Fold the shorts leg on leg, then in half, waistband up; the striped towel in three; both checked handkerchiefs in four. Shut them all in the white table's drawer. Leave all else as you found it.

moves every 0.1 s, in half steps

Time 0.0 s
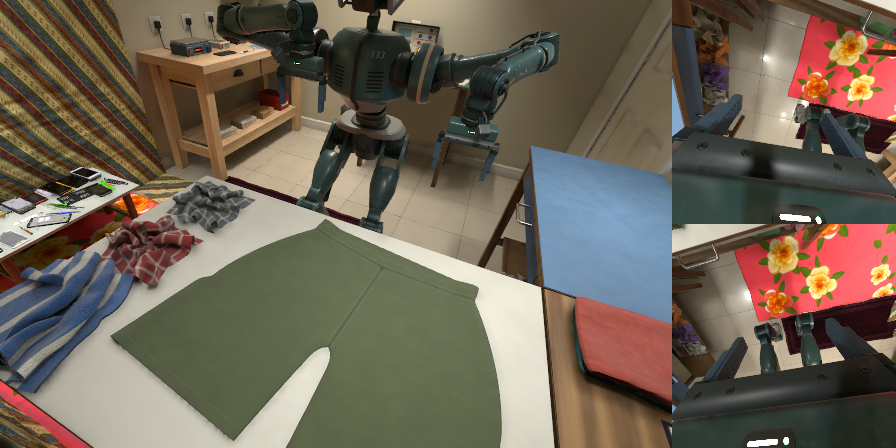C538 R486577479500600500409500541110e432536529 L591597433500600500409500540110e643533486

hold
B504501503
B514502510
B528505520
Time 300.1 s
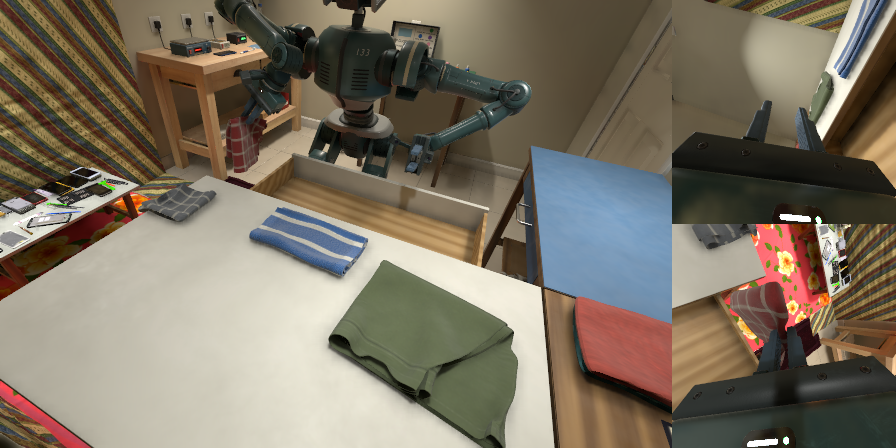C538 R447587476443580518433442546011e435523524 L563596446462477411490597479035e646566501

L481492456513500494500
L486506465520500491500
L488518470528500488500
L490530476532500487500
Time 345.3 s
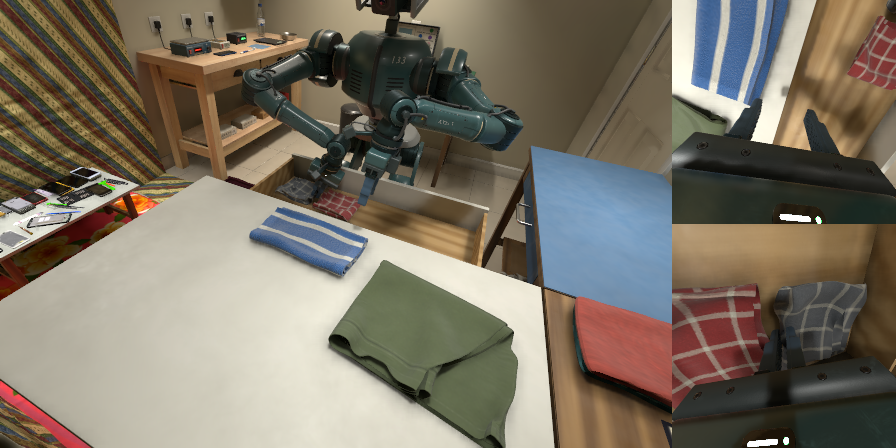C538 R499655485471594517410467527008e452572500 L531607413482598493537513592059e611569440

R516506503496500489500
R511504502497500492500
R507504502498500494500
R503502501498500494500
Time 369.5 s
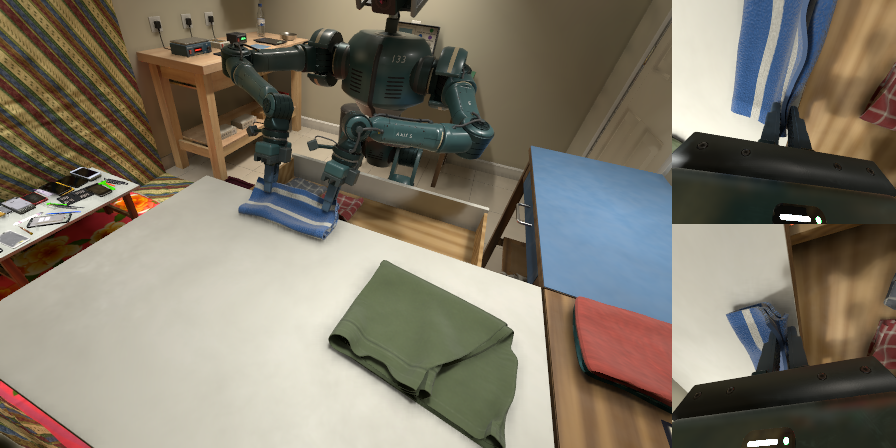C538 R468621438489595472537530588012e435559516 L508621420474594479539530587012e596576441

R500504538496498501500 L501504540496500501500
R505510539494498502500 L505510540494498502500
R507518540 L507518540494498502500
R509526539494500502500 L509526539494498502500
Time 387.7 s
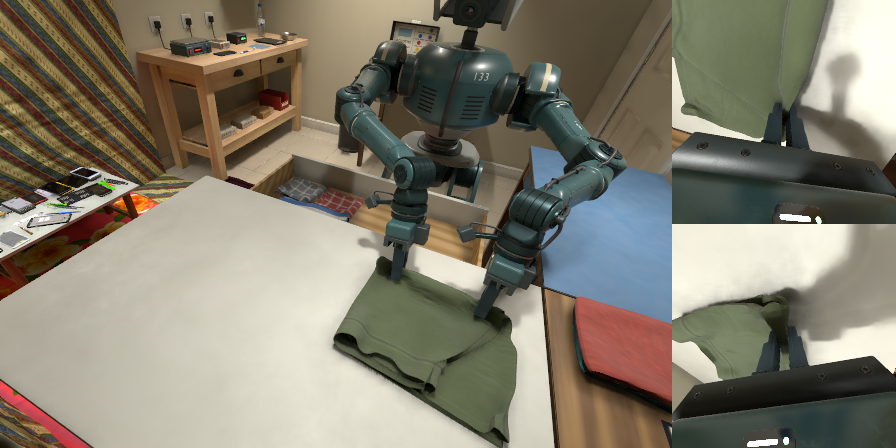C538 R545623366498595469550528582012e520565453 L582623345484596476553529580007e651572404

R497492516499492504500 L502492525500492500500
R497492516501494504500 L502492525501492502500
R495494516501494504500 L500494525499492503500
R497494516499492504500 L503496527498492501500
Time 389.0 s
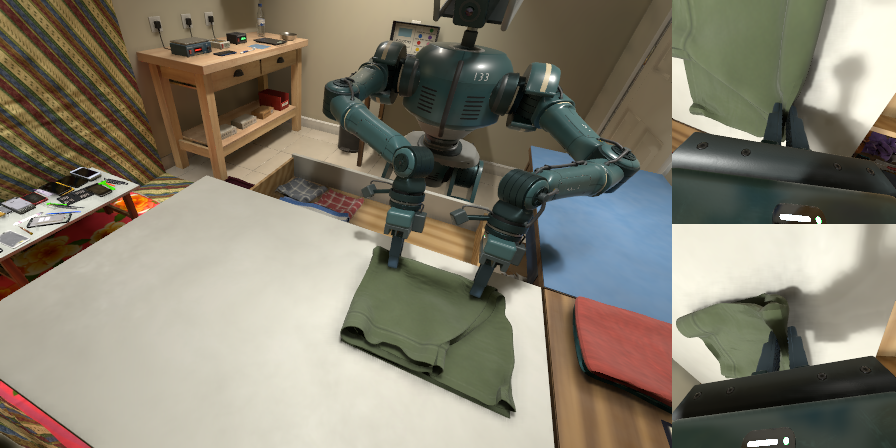C538 R544621372495595468540531586012e513563456 L583621355486595473545530584007e658573405

B489493500
B476485500
L499496503498500501500 B464478500
B454473500
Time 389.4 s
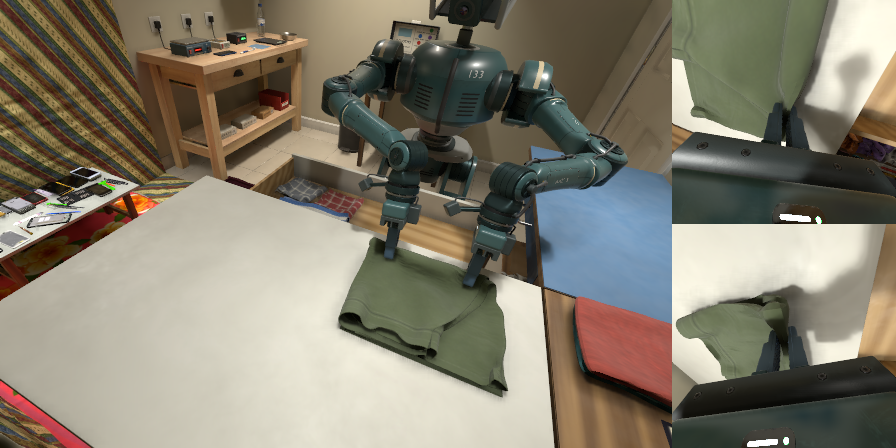C538 R542621381495595469540530587012e512563466 L581621365486595473545531584007e656573414

B448469500
B447468501
B448469501
B453472500
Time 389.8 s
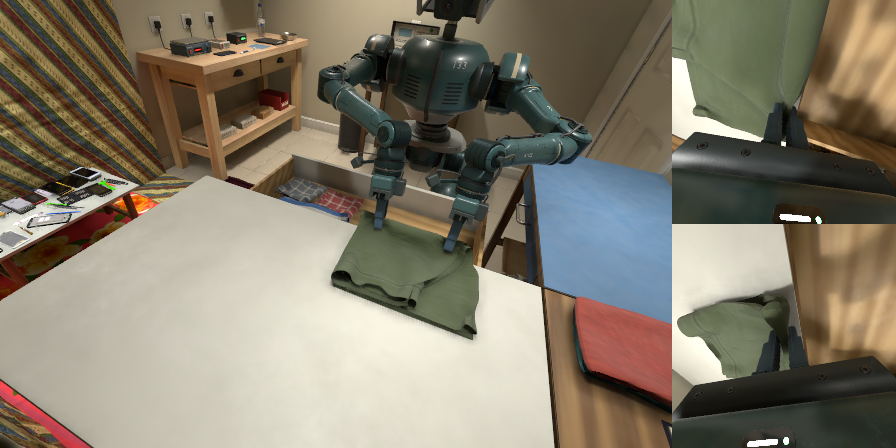C538 R539621406496595468540531586012e508563490 L578621390486595473545531584007e653573440

B461477500
B472483500
B485491500
hold
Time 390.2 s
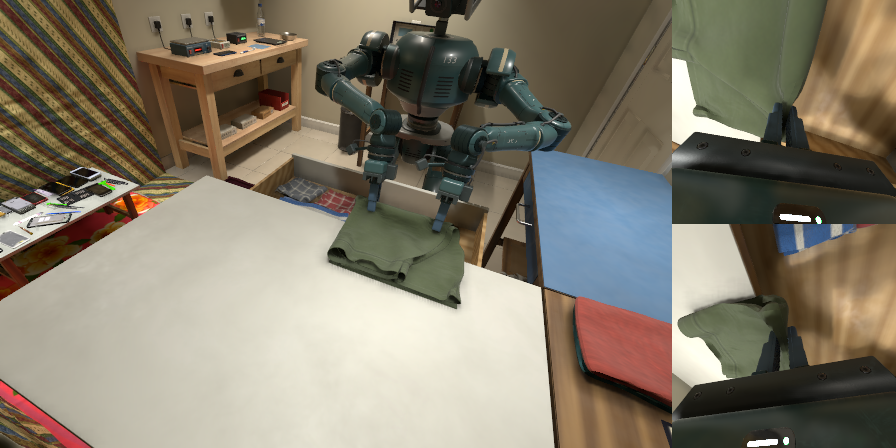C538 R537621421496595468540531586012e506563505 L576621405486595472545531584007e651573454

hold
hold
hold
hold
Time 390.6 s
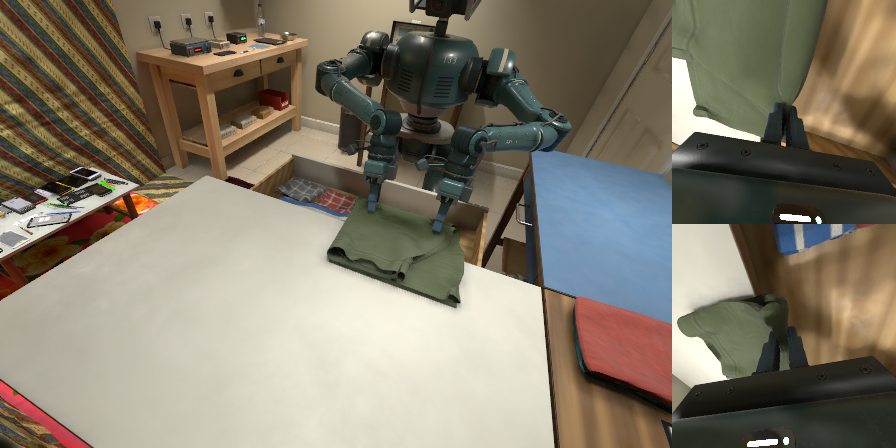C538 R537621421495595469540531587012e506563505 L576621404485595473545531584007e651573454

hold
R501500502 L501500502
R501500504 L501500504
R503500508 L504500507
R504500511 L506500511
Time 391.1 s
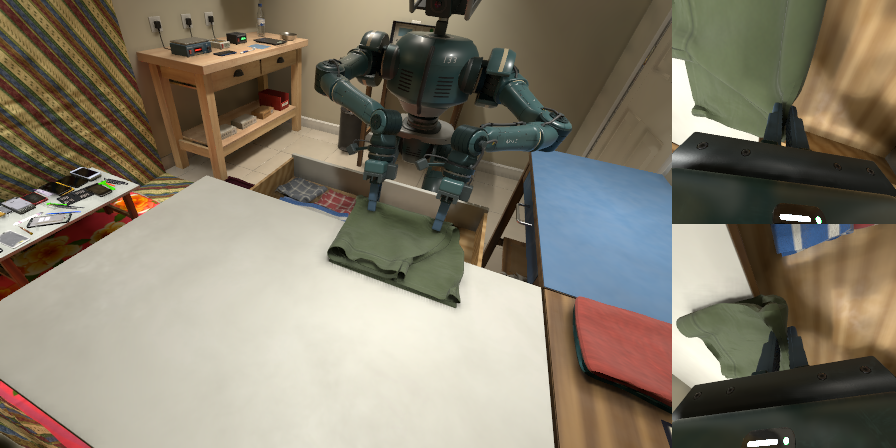C538 R538621422496595468540531586012e506563505 L576621405485595473545531584007e652573454

R507502515 L507502515
R506502519 L506504519
R508504523 L510504524
R511504526 L512504528
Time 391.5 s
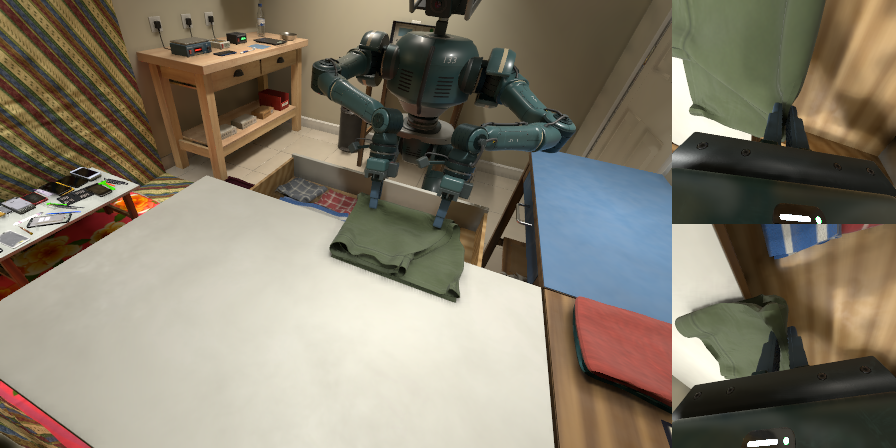C538 R539621425495595468540531586012e503563507 L578622409485595472545531584007e655574454

R513506527 L512506530
R512508530 L512508530
R512510530501498502500 L514510529
R512510530 L514510529
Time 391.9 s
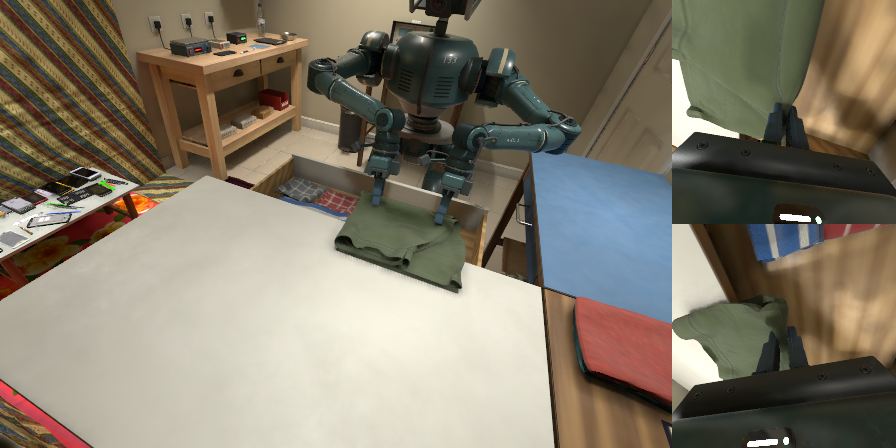C538 R542623432495595468539531587012e500563508 L581624416485595472545531584007e660575455

R514510529 L514512529502498499500
R512512528502500499500 L512512530
R512514528 L512514528
R512514528502500499500 L512514528502500499500
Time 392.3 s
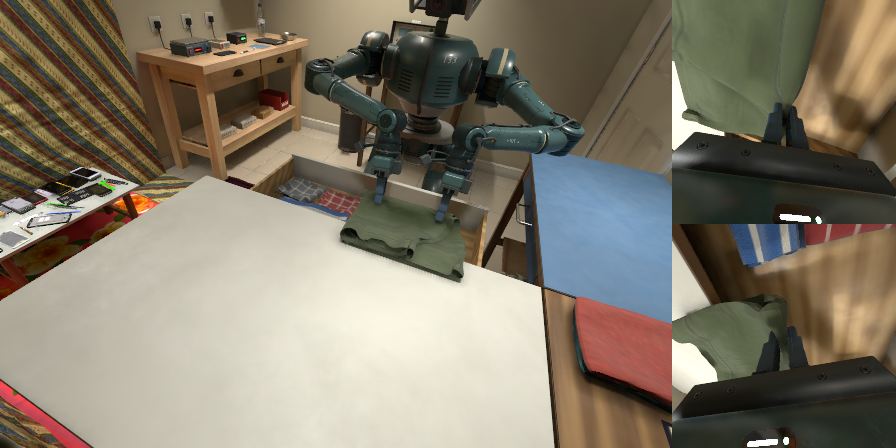C538 R544626438495595469539530587012e498564510 L583626422486595473544531584007e664577457

R513516525503500501500 L513518525
R510518524504500501500 L512520523502500499500
R511520526 L510520524502500499500
R511522526 L510520524501500497500
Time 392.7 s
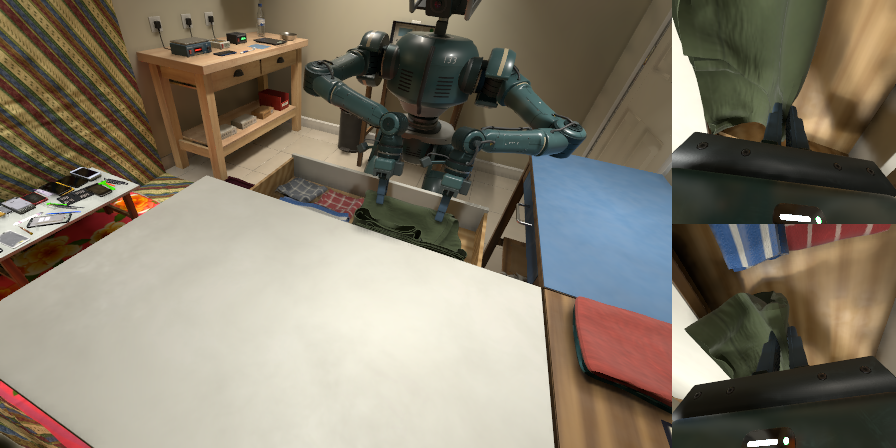C538 R546629442495596471539529588012e497565510 L586630426486596474544529585007e667579458

R510522524502500499500 L511522526501500497500
R510522524 L510524524502500499500
R510522524503500501500 L510522522502500499500
R510522524503500501500 L510522522504500499500
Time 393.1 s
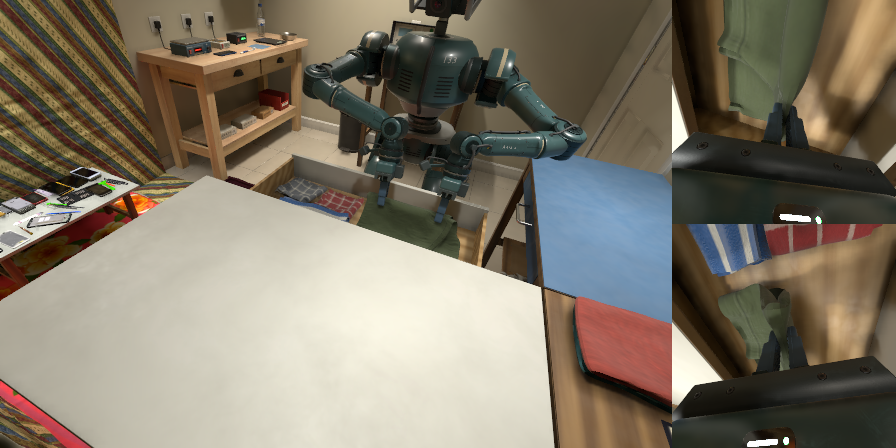C538 R549634448495596472539528588012e496568511 L588635432487596475545528585007e669581459

R510522522504500499500 L510522522
R508524523504500499500 L510524524502500499500
R509524520 L510524522502500499500
R508520518503500501500 L508520518
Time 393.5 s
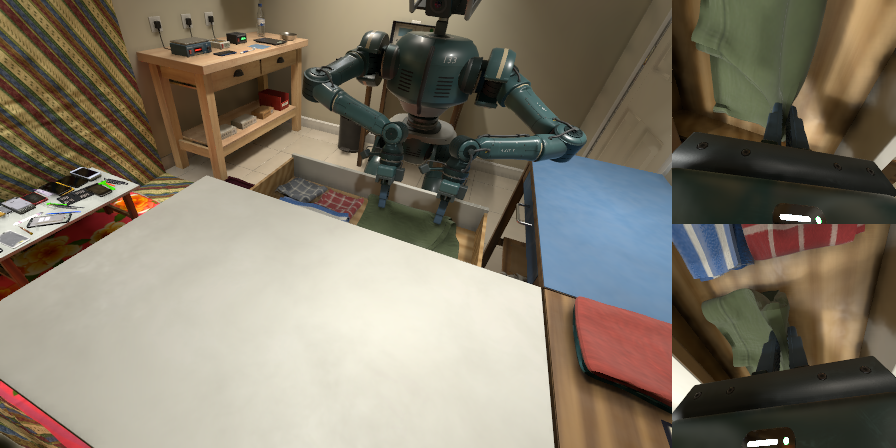C538 R551639452495596474539526589012e496570512 L590640436488597477545526585007e671583460

R508518516 L507518515502500499500e503500501
R507516515502500499500 L506516513
R504512511 L504512511502500499500
R503510508 L503510509
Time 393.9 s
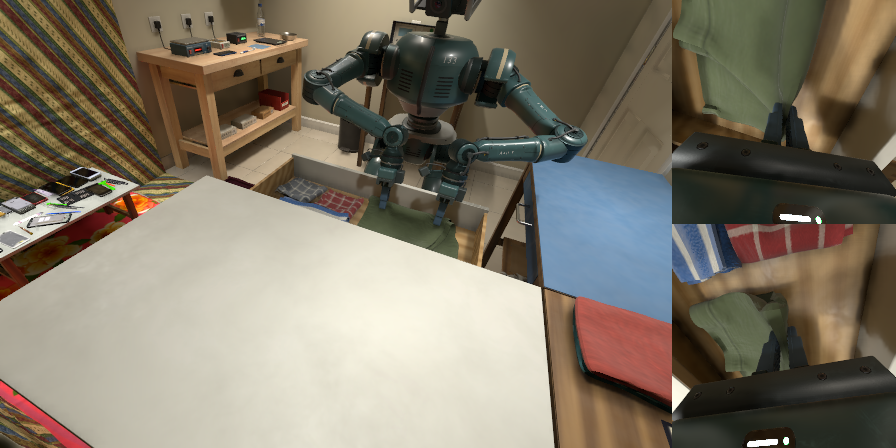C538 R552642455495597475539525589012e496572512 L591643439488597478545525586007e672583461

R502506506 L502506506
R501504504 L501504504
L501502502
hold
hold
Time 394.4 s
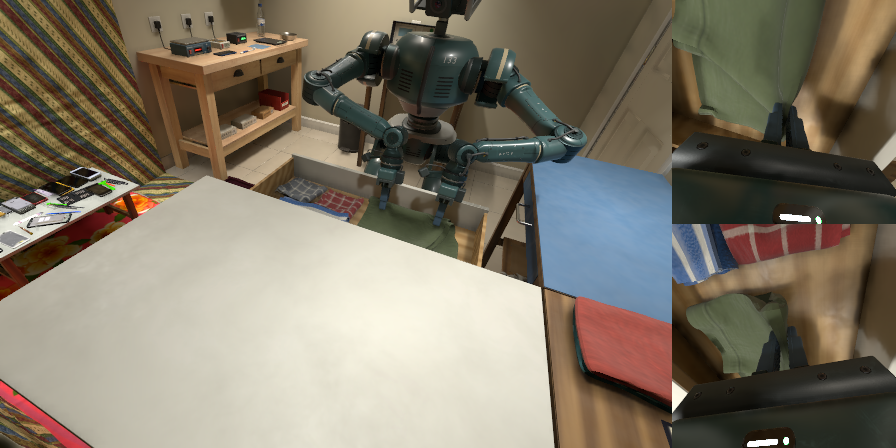C538 R552643456495597475539525589012e496572512 L591644439488597479545525586007e673584461

hold
hold
hold
R502500499
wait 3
R501502502502500499500 L501502502
R501504504 L502506506501500497500
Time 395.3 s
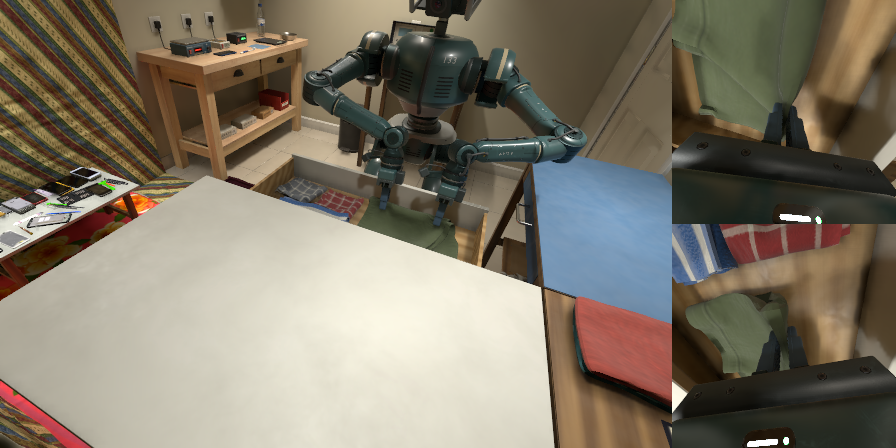C538 R552643456495597476539524589012e496573512 L591644440488597478545525586007e673584461

R503510508504500501500 L506512511503500497500
R504514511504500501500 L506514513504500499500
R504518511504498499500 L506518513504498499500
R506518511504498499500 L504518511506498498500
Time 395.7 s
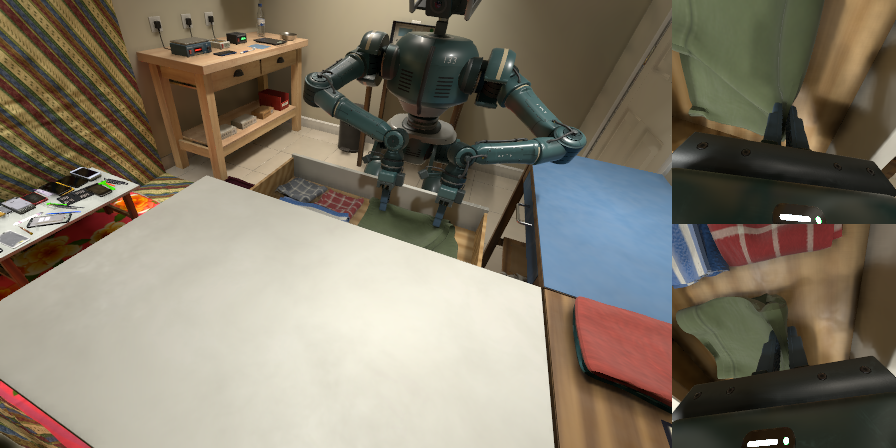C538 R553646457496598478538522590012e497574512 L593647442490598481545522586007e673585462

R503520509506500500500 L504520511505500496500
R503518508506500500500 L505518509505500496500
R502514506504500499500 L504514505
R501510504504500499500 L501510502502500499500
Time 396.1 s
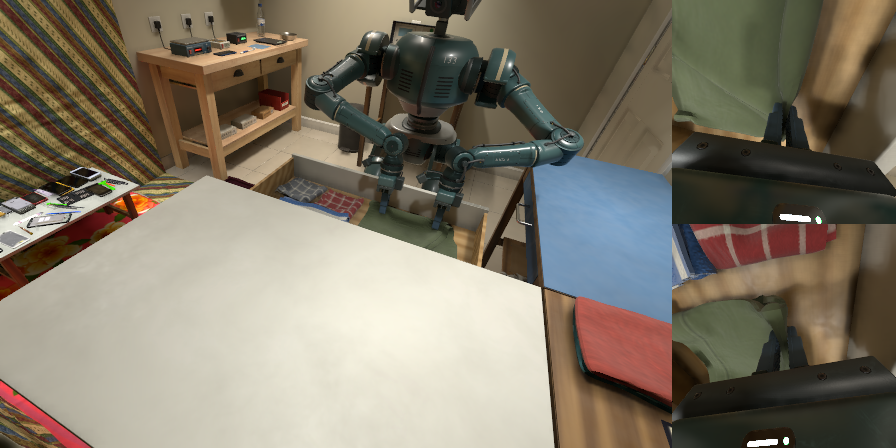C538 R554650459496598482538518591012e498576512 L593650443492598484546518587007e672586462

hold
R501502502
hold
hold
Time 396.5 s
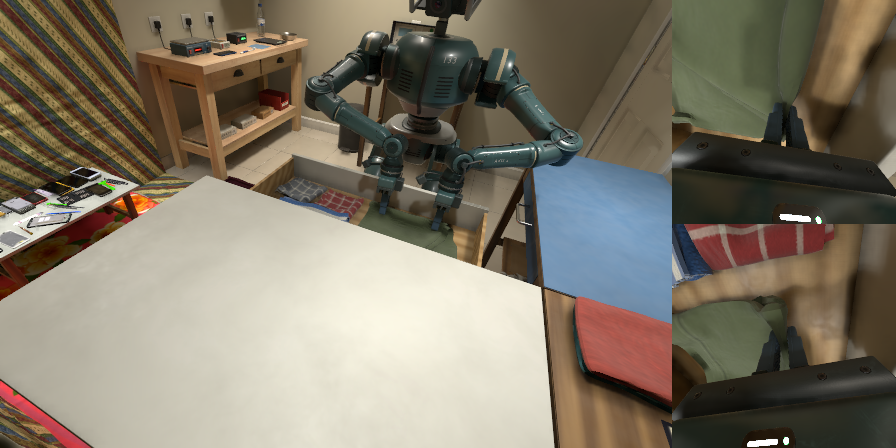C538 R554650459497598483538517591012e498576512 L593651444492598484546518587007e672587462

hold
R500500500500500500510 L501500502502500499505
R500500500500500500504
R500500500500500500510 L500500500500500500507
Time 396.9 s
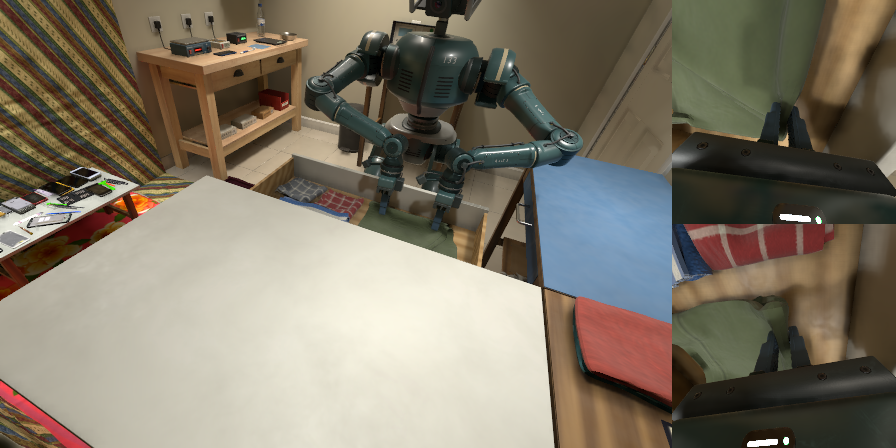C538 R554650459496598483538517591016e498576512 L593651444492599485546517587017e672587462

R499500498 L499498498
R499498498500500500516 L499498498500500500509
R499498498 L499500496
R499498498
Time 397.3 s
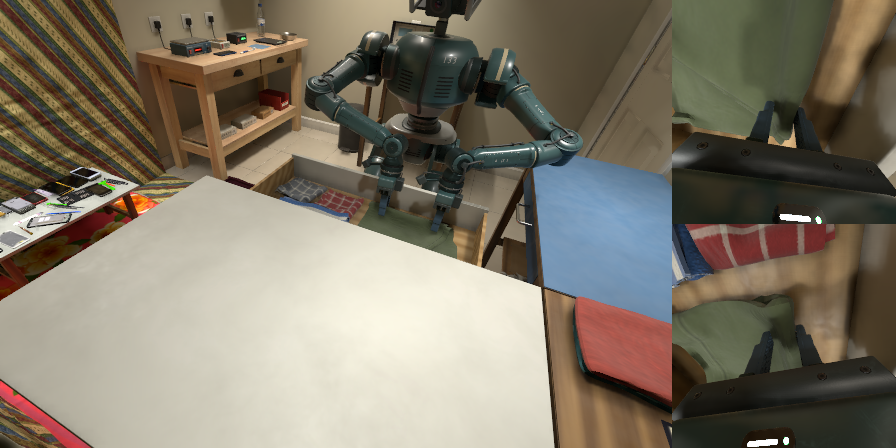C538 R554650459496598483538517591032e498576512 L593651443492599485546517587029e672587462

R499500498
R499500498500500500511 L500498500500500500513
L499498498
R499500498
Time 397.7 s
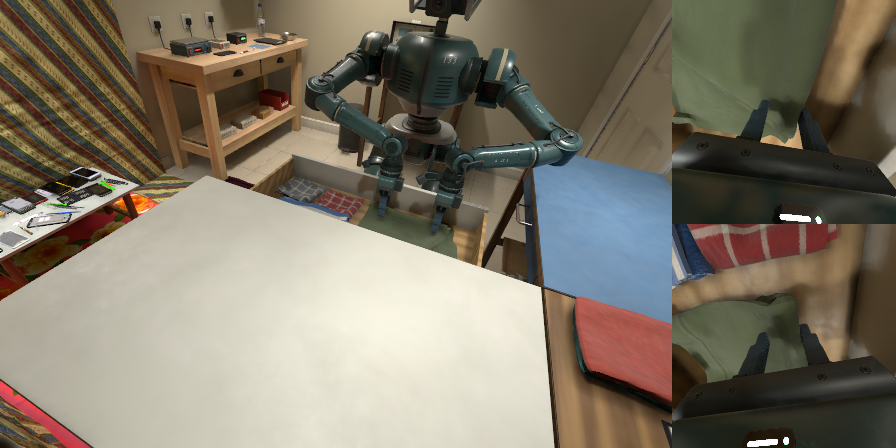C538 R554650459496598483538517591043e498576511 L593651443492599485546517587042e672587462

hold
hold
R501494502 L500496500
R501488504 L501488502
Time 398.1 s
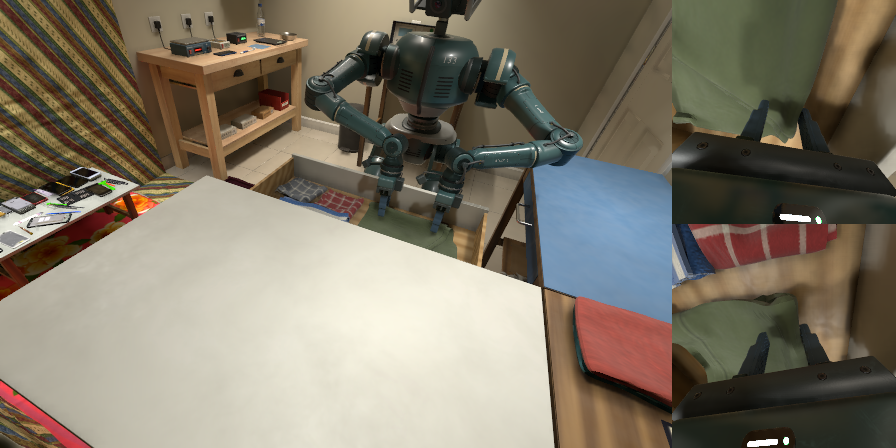C538 R554650459496598483538517591043e498576511 L593650443492599485546517587042e672586462

R501476504 L502476506
R502468506 L503466508
R500460506 L504460507
R501456508 L504458505
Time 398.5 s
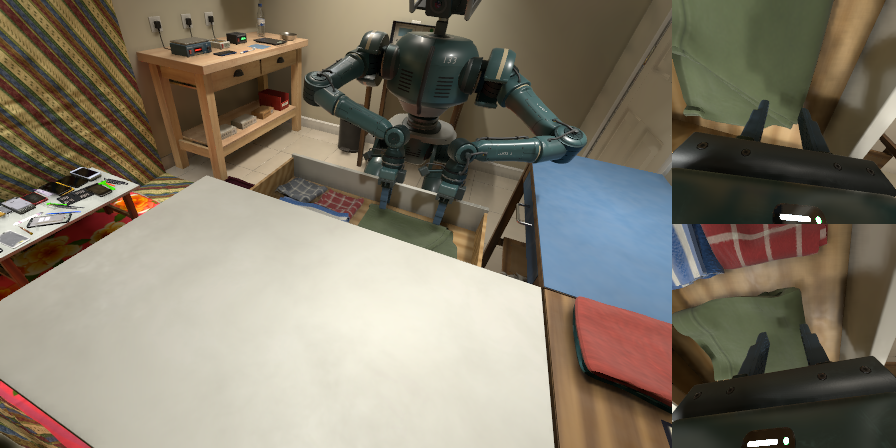C538 R554643460496598483538517591043e497573512 L594643444492598485546517587042e673584461

R500454506 L501454504
R501452504 L499450504
R501452504 L501450504
R501452502 L501454504
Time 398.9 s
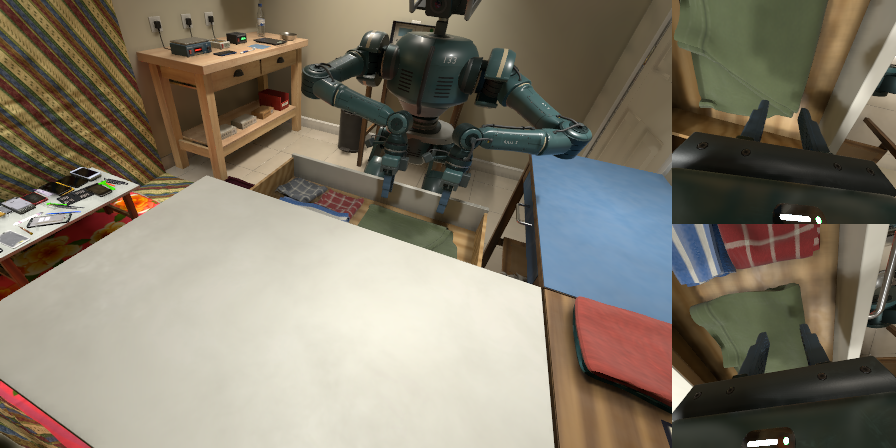C538 R554634461497598483538517591043e495568512 L594634445492598484546517587042e673580460

R501462502 L501464502
R498476501 L500476500
R500490500 L500488500
R500496500
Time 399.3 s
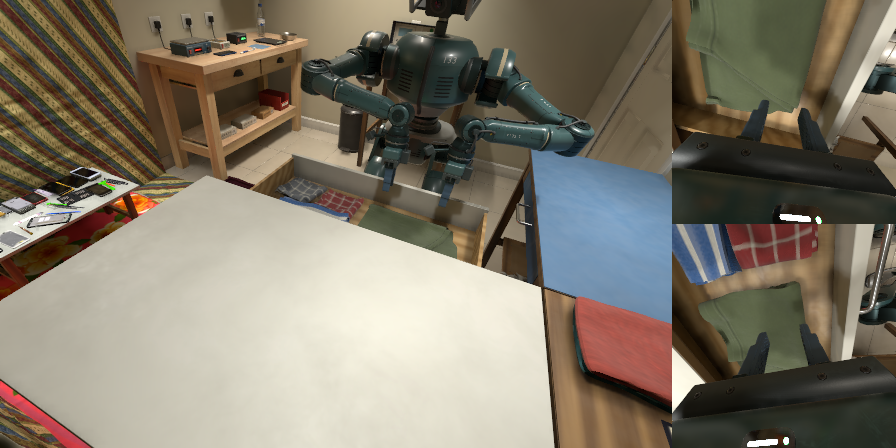C538 R554628461497598483538517591043e495565512 L594629445492598485546517587042e674578460

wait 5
L502502499
hold
hold
hold
R499500498500498500500 L500498500
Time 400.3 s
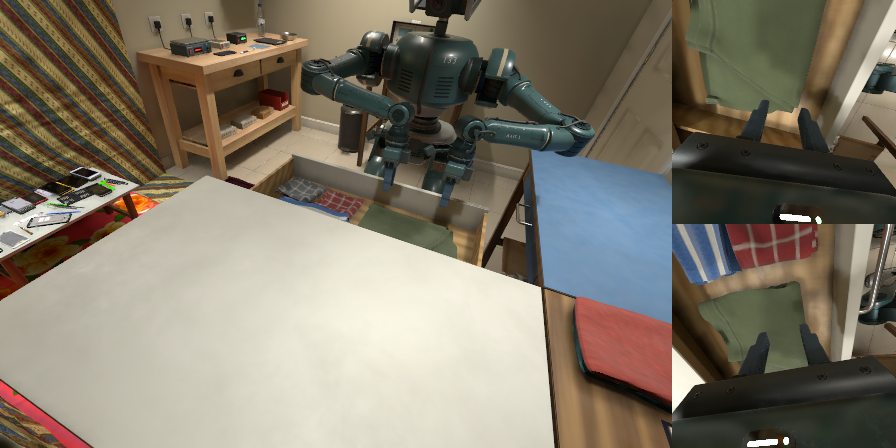C538 R554628461497598483538517591043e495565512 L594629445492599485546517587042e674578460

R497498499501496502500 L500496500501500502500
R494496500501494502500 L501494497
R492496501501490504500 L504494499501500502503
R487494498502484506500 L506490498501498504500
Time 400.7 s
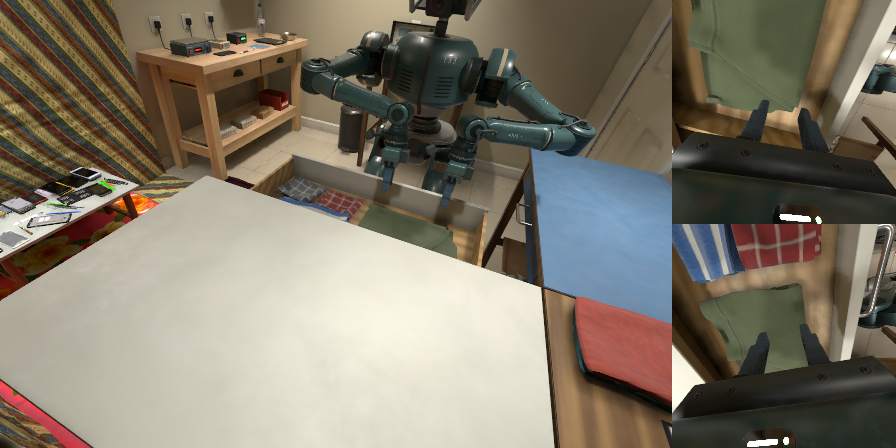C538 R553628461496598483535517592043e494564512 L595628445491598485546517587042e675578460

R484494497503480508500 L508486497502498506500
R480492496503476509500 L509484495502498506500
R476494498505472509503 L509484497502498506504
R473494494506470511500 L509482497504498505500
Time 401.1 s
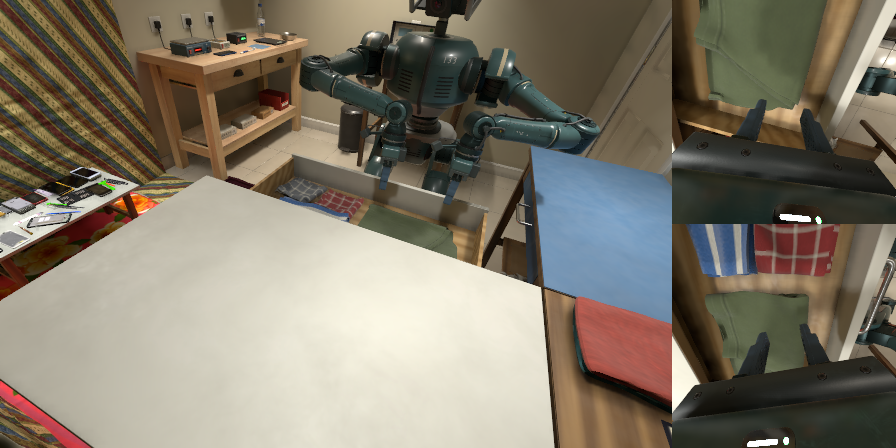C538 R549626461493599485517516597044e494562513 L596625444488598486544518588049e678577461

R470494491506470511500 L509482497504498505500
R469496489506468511500 L509482495503498508500
R469498489506466511500 L509482497503498508504
R467498490504466511500 L509484497504498505500
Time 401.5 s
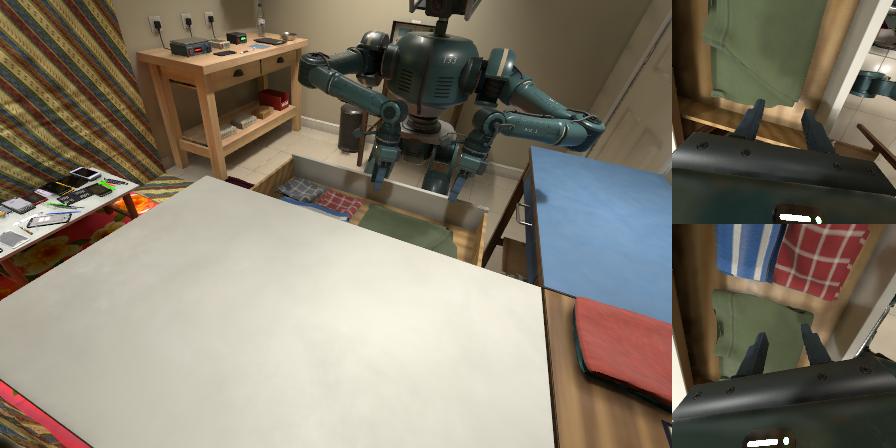C538 R543625459488598487493512599046e493560513 L598621444483598488541518589053e682575463

R466498488504468511500 L508484497504498505500
R466500486504468511500 L508486497503498508500e515490508
R468500486504468513500 L508486497503498508506e515490508
R465502484500466513500 L506486498503498508500e513488506
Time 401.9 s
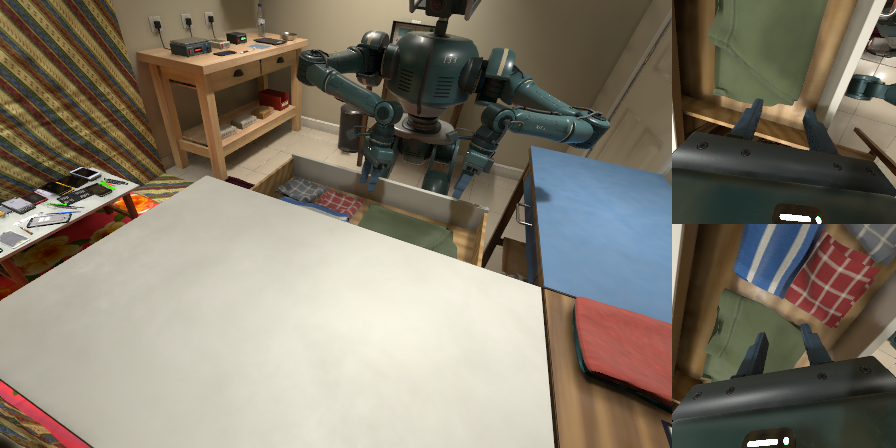C538 R537625456484598487472509596046e492559514 L600618443480597490540518590057e685574464

R464506482496464512503 L505486496504498507505e513494506
R462512481492462513500e484494514 L506488498504498507500
R461518479492462513500e486494513 L506490498502498506504
R461524477492462513500 L504490499502498506500
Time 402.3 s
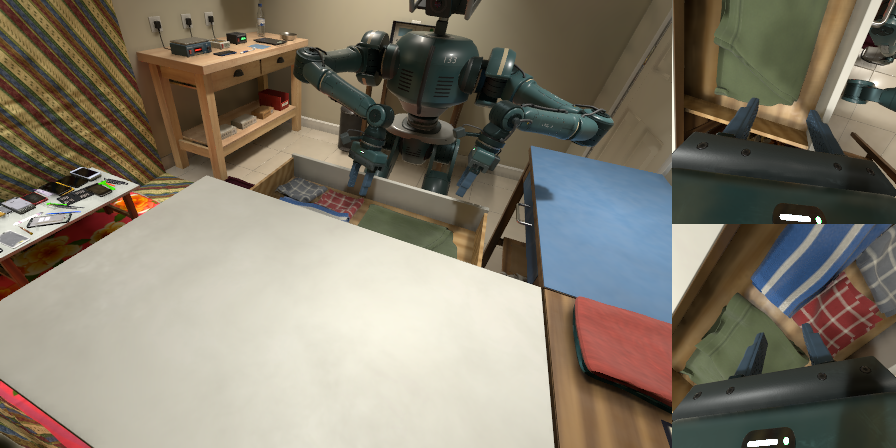C538 R528627452479595477444507583049e489558517 L601615442475596492537517591068e688573466

R458530476491464511500 L504490499503500508504
R457532474491464511500 L503488497503500508500
R457536474492464513500 L504490499504498505504
R459538472492464513500 L502492499504498505500
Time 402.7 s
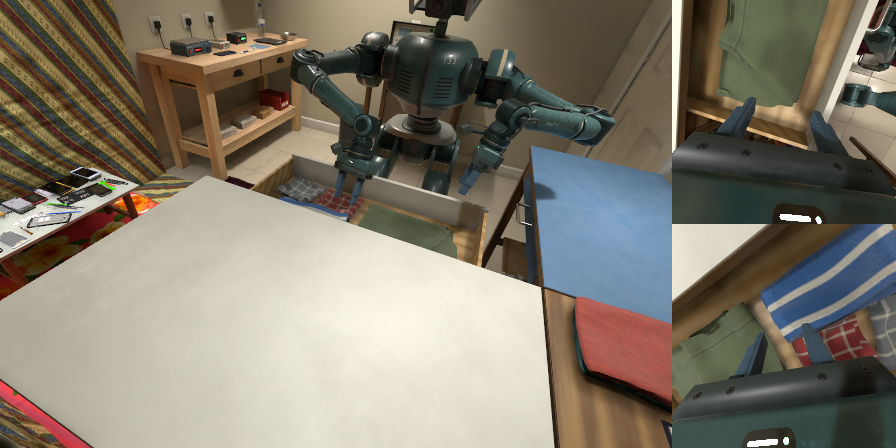C538 R519634447478591466424505565049e486560520 L602613442470595494536517592076e690572467

R461538473493468511500 L504492499502498506500
R464536476492472509500 L502494499502498506500
R470530479494476508500 L502494499502500506504
R475526483496480508500 L500496500501500504500
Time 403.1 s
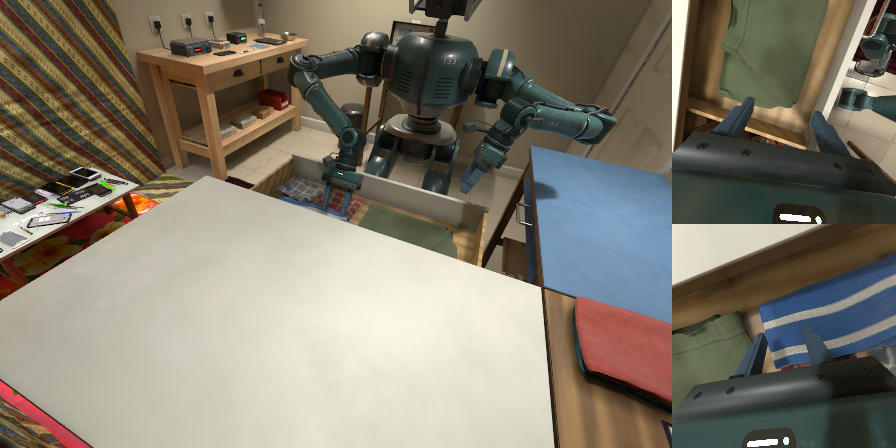C538 R513641442479588458413503549049e484564522 L602612442467594495534517592080e691572468

R480520486496484506500 L502498499
R486514490497490503500 L500500500501500502500
R492508494499494503500
hold
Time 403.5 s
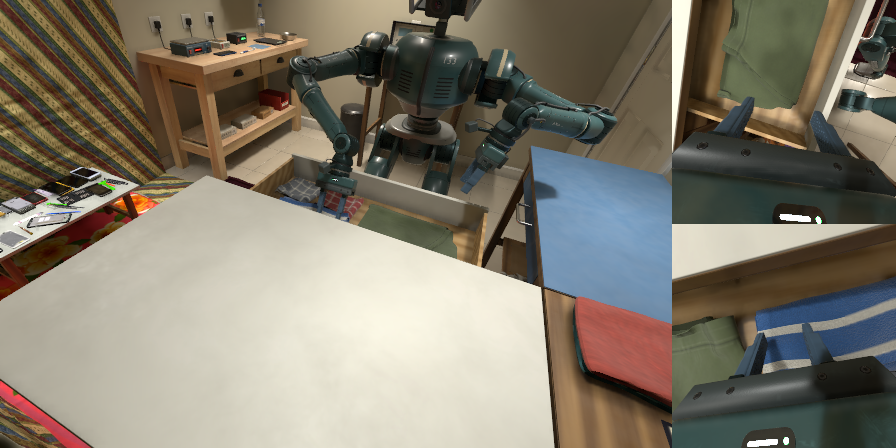C538 R509644440480587454408500539049e483566522 L602612442465594496534517593080e692572469

L500498500
hold
hold
R498508494
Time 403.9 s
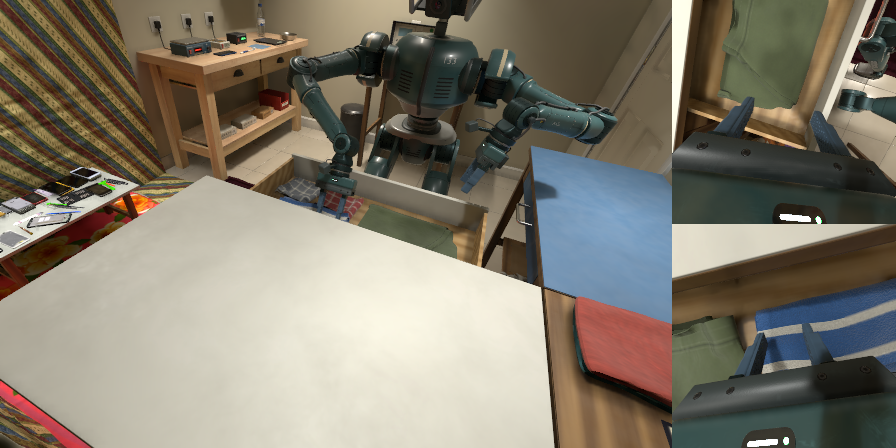C538 R509645440480587454408500539049e483566522 L602611442465594496534517593080e692572469

R496516489498500501500
R494526483496500501500
R493530479494500502500
R494532481494500502500
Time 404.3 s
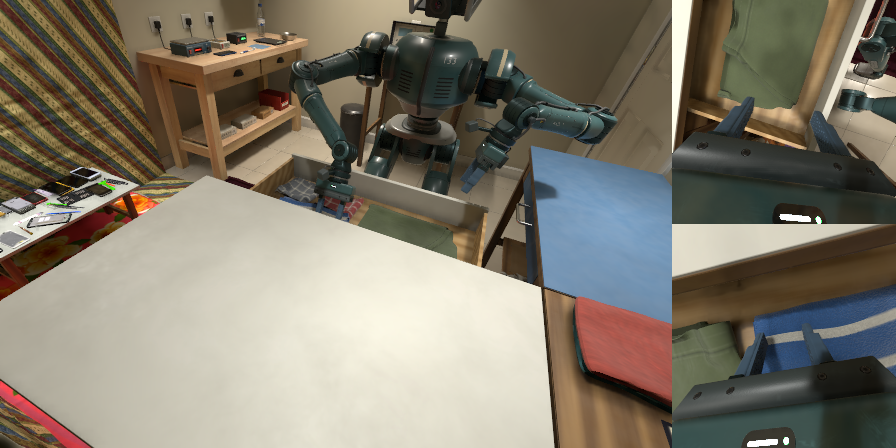C538 R507649436479585452408500539049e485569521 L602611442465594496534517592080e692572469

R495530485494500502500
R497526491
R497520492
R499516496
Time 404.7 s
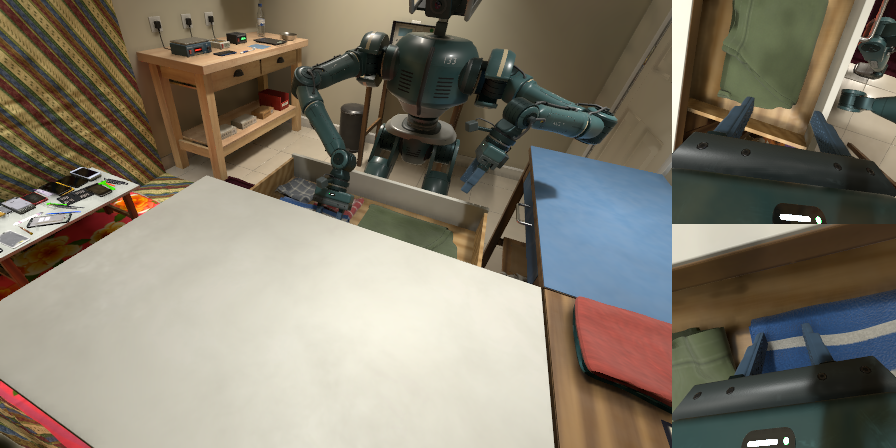C538 R507654434479584450408500539049e487572519 L602611442465594496534517592080e692572469

R497516499500500500500
R498516501 L499502498
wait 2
R498514501
R498512501
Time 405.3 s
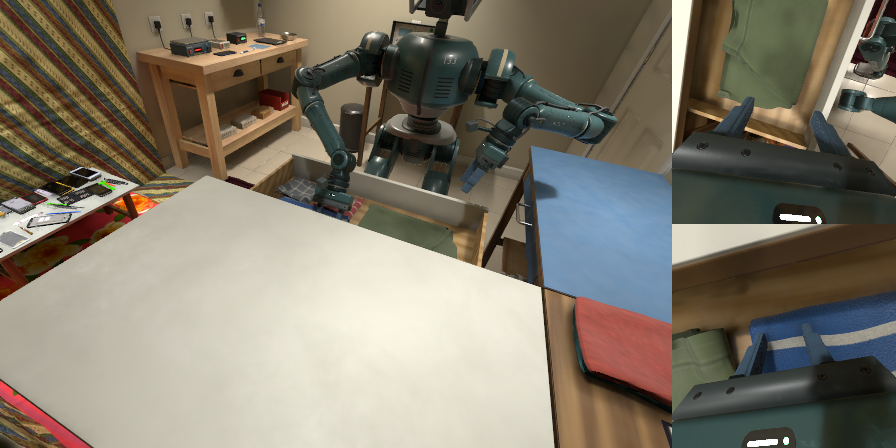C538 R507654434478583449408500539049e487573519 L603611442465594496534517592080e692572469

R498508501
R498504501
R497504499500502500500
R497504497500504500500
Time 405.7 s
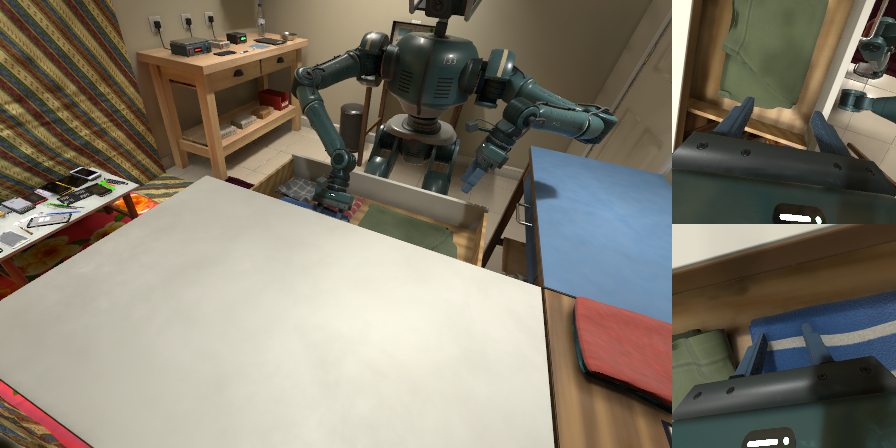C538 R506653433478583449408500540049e487572519 L603611442465594496534517592080e692572469

R496506495500506500500
R496506493500506500500
R495504491500506500500
R494504489498506501500
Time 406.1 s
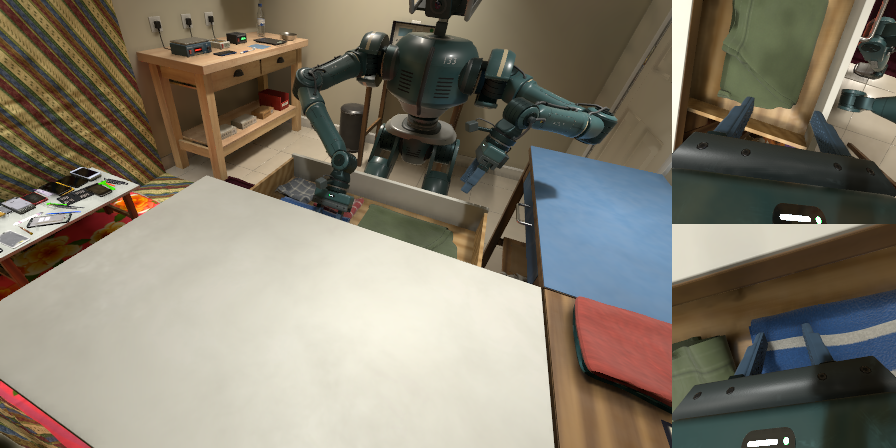C538 R506653432476583450410500543049e488573518 L603611442465594496534517592080e692572469

R495506491498506501500
R496506495
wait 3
R497504499
R497502499
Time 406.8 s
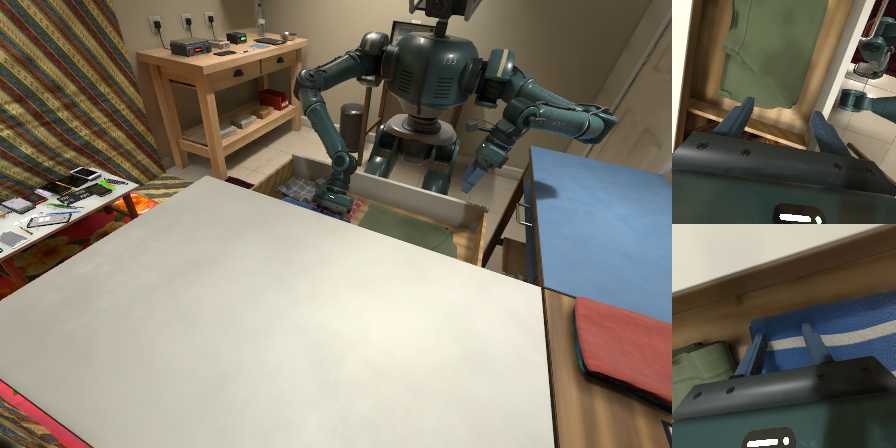C538 R505653431475583450411500545049e489573518 L603611442465594496534517592080e692572469

R498496501
R499492503
R499488504
R502482506
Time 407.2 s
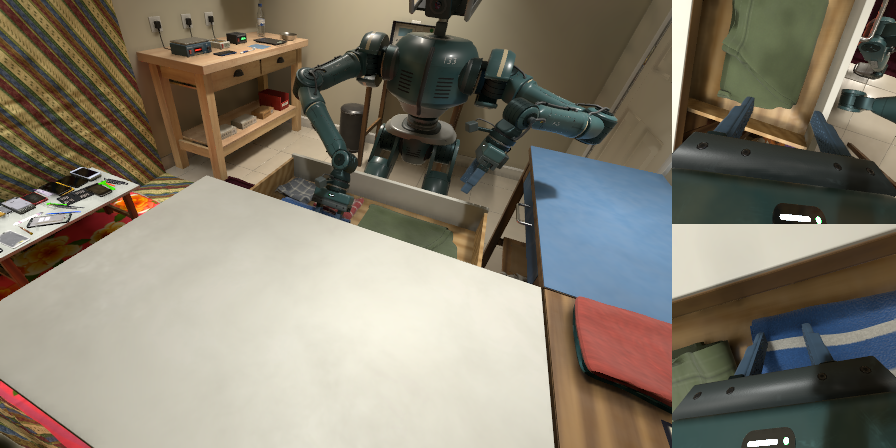C538 R505652431475583450411500545049e489572518 L602611442465594496534517593080e692572469

R503476508
R503474508
R506470511502500499500
R508468516504500499497
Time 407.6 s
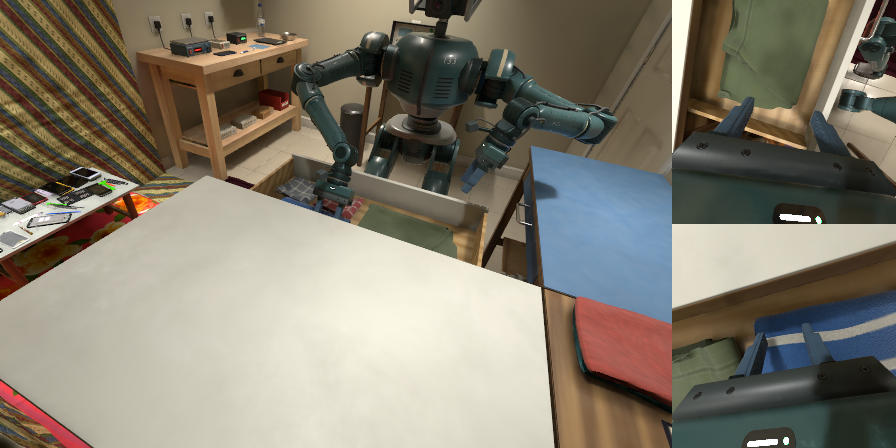C538 R506647433475583450411500545049e487569519 L602611442465594496534517592080e692572469

R513462521506500498500
R518458528508498497500
R526452533508498497500
R532450540509498495497
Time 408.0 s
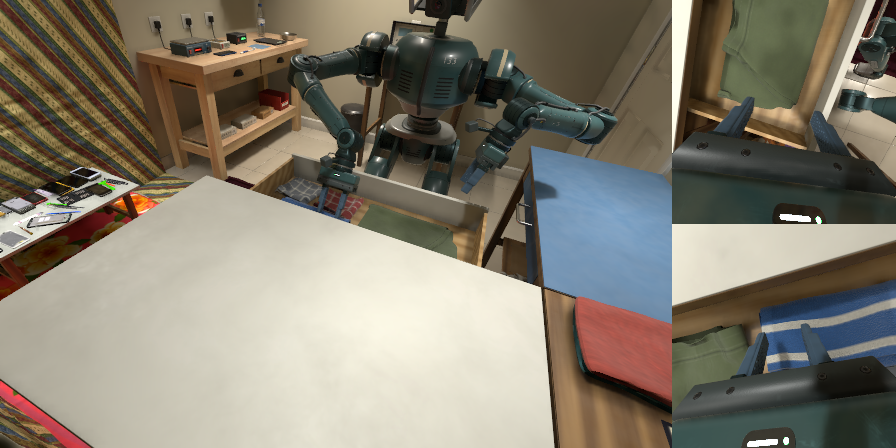C538 R510638439477586454410500545046e484563522 L602611442465594496534517592080e692572469

R539452546509498495500
R542456549509498497500
R546462550509498497500e497468505
R546468550509498495496
